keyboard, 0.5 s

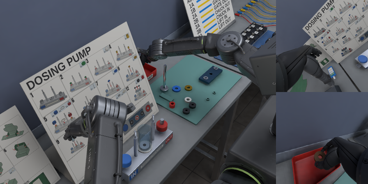R -11 862 1167, -43 90 1, 2 0 100, 20, tips 12 16 105, 12 62 105, 6 37 53, -9 36 47, -18 35 42. L -140 633 524, 0 100 0, 76 0 -65, 81, tips 13 10 103, 18 -89 104, 3 -90 105, -11 -90 102, -24 -88 86. Base. Camera 934, -1 66 75, 100 2 0

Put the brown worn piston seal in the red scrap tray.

R> a3 f14 s1 x16
